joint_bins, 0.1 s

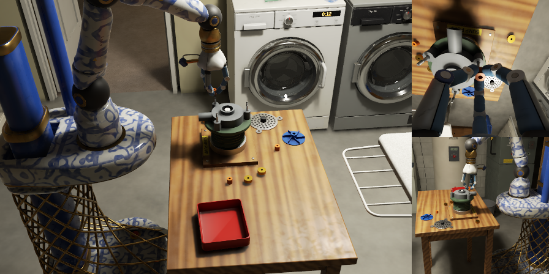R joints 31 13 49 114 -11 58 -45, 434 83 1001, 1 0 -100, 37 93 0, 10, tips 0 -11 146, 10 6 145, -15 6 146. Torso joints 508. Base. Camera 411 -1196 1784, -1 80 -61, 100 -3 -4

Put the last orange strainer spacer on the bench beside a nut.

120 129 127 137 126 119 149 0 128 128 128 128 128 128 128 128 128 128 128 128 128
